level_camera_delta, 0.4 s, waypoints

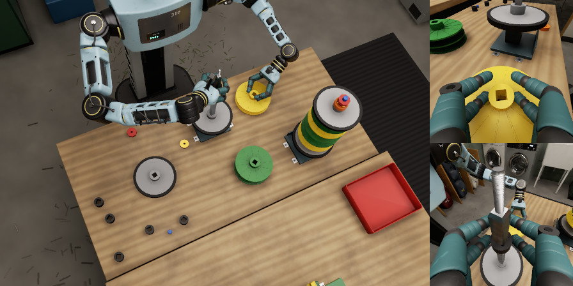R 115 1246 707, 48 50 73, 84 0 -55, 13, tips 19 -15 129, 19 14 129, -19 22 131, -19 -23 131. L 289 1529 823, -61 50 -62, -71 0 70, 25, tips 19 21 130, 19 -20 130, -19 -26 131, -19 26 131. Base. Camera 1589, 8 93 36, 100 -8 0

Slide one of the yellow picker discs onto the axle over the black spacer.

R499621500500500500499t500500499i500499500m500491497r500510497 L479408486500522501495t500499499i500503499m500509497r500491497 B500500500
